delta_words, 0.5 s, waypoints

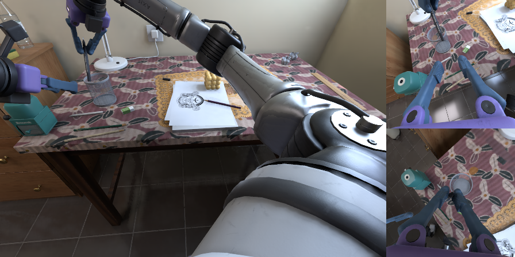R -318 161 531, -53 83 15, 69 32 65, 8. L -317 202 375, 11 59 80, 99 -2 -12, 32. Camera 367, 0 67 74, 100 0 0

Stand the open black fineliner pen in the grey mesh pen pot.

R left 24 up 7 away 36 tipaway 18 tipright 7 close 8 L left 1 up 1 near 3 tipaway 0
